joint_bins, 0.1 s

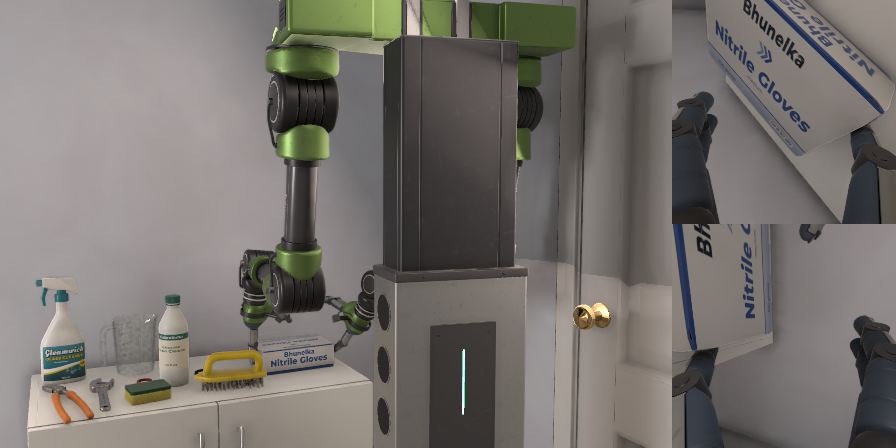R joints -26 0 89 5 -57 -4, 583 45 105, 82 48 -31, 29 12 95, 126, tips 0 -76 145, 12 74 147, -12 74 147. L joints 4 2 96 -6 -90 -53, 560 211 84, 52 -39 -76, -44 64 -63, 126, tips 0 75 146, 12 -74 147, -12 -74 147. Torso joints 723. Camera -1190 502 524, 96 -26 -7, -26 -96 0

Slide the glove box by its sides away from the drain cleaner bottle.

128 128 129 128 128 128 255 128 128 128 128 128 128 128 128 128 128 128 128 128 128 128 236 128 128 128 128 128 128 128 128 128 128
